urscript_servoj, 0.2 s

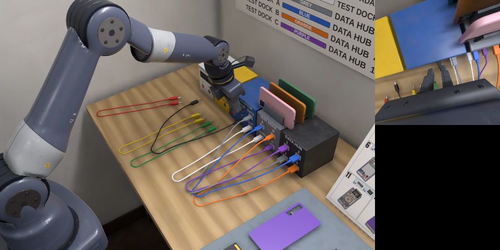R joints 9 53 65 -4 45 12, 674 -108 94, 29 -10 -95, -32 -95 0, 20. Torso joints 488. Camera -18 -600 771, 53 54 -66, 65 -75 -9
servoj([0.1560, 0.9165, 1.1308, -0.0756, 0.7905, 0.2176])
rq_move(209)
set_torso([0.488])

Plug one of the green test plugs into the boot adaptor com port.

servoj([0.1129, 0.8271, 1.2390, -0.0922, 0.7854, 0.2705])
